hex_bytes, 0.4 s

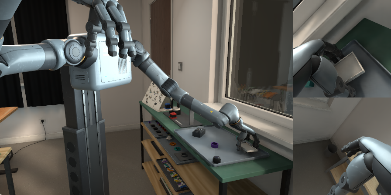R -81 -6 423, 0 100 0, 76 0 -65, 96, tips 17 -13 122, 29 106 123, 6 107 125, -18 107 121. L 502 485 980, 0 100 0, -98 1 -18, 72, tips 17 -2 123, 28 -91 125, 6 -91 124, -13 -40 67. Base. Camera 515, 0 21 98, 100 2 0

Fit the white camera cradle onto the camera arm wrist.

8008008008008008000008008008008008008008008008008008008008047FA7B380080080E411800800800800800800800800800800800800800800800
